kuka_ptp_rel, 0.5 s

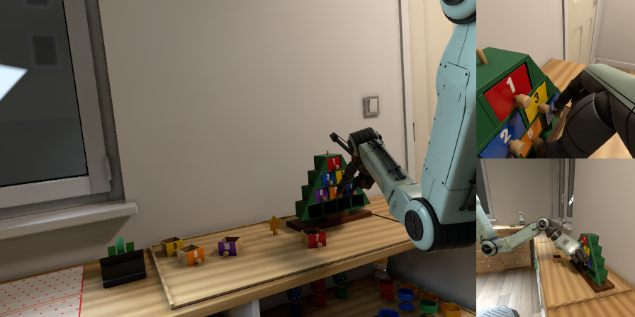R joints 79 15 105 -16 -71 70, 186 -650 139, 42 -46 -79, -73 -68 0, 41, tips 20 15 149, 20 97 150, 8 53 90, -13 48 80. Torso joints 618. Base. Camera 372 508 391, 16 -98 -10, -98 -15 -10

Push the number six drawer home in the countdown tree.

PTP_REL {A1 -0.13, A2 0.46, A3 -0.73, A4 -0.12, A5 0.21, A6 0.19}
GRIP(40.3)
SET_thumb({thumb_x 0.1, thumb_y 2.2, thumb_z 0.4})
SET_index({index_x -0.2, index_y -1.9, index_z -0.1})
